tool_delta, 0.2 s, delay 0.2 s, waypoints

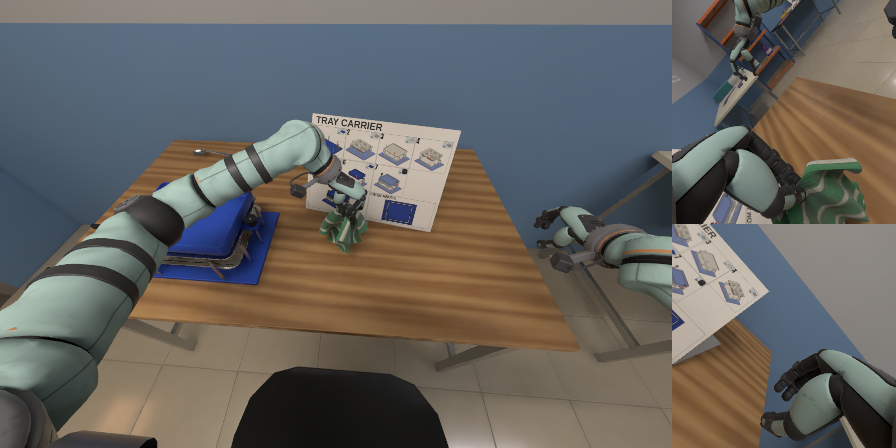R 415 371 269, 9 94 33, 25 -34 91, 24, tips 13 21 105, 18 58 105, 3 58 105. L 32 408 357, 2 100 0, -99 2 13, 0, tips 13 -22 104, 17 -34 102, 5 -34 103. Base. Head 4 44. Camera 582, -1 78 62, 100 1 0

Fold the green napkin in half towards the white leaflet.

R500500500500500498501t500500500i500501500m500501500 L500499451500500500500t502482494i498509495m499503498 B500499500 E499500
